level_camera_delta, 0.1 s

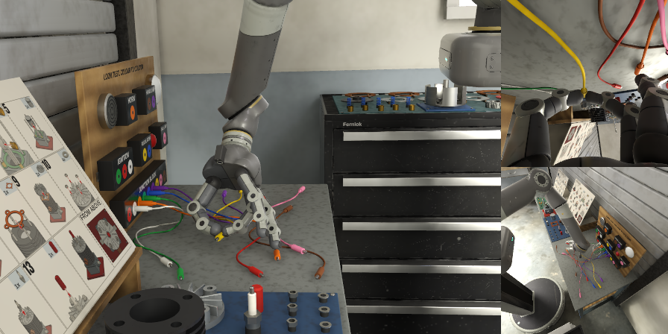R -65 370 979, -16 75 -64, 92 -12 -38, 2, tips 0 -14 159, 30 97 175, 0 11 161, -30 95 176. Base. Camera 411, -1 24 97, 100 3 0

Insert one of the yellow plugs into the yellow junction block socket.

R500499500500500500498t500523482i500498501m500464470 B500500500
